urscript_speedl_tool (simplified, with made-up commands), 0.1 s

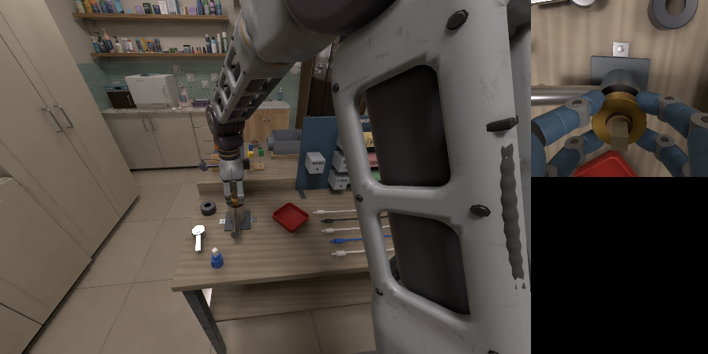R -99 378 445, 0 100 0, -18 0 98, 24, tips 21 -19 145, 18 21 145, -18 21 146, -18 -21 145. Camera 493, 0 56 83, 100 0 0

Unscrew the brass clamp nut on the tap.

speedl(in_tool([0.000, 0.000, 0.000, -0.02, 0.00, -2.07]), a=5)
rq_move(237)
set_thumb([0.000, 0.000, 0.000])
set_index([0.000, 0.000, 0.000])
set_middle([0.000, 0.000, 0.000])
set_ring([0.000, 0.000, 0.000])
